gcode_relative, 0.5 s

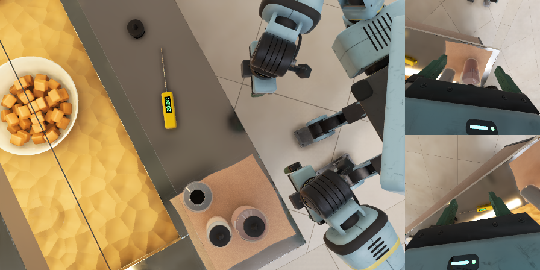R 396 -299 255, 2 -7 -100, 42 91 -5, 72. L 432 -4 253, 0 0 -100, 0 100 0, 110. Camera 627 -118 1259, -5 -11 -99, -89 47 -1

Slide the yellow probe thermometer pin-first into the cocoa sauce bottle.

T1 G91 G1 X93.2 Y-18.4 Z-63.2 A-3.4 B-4.6 C-33.0 S72.0
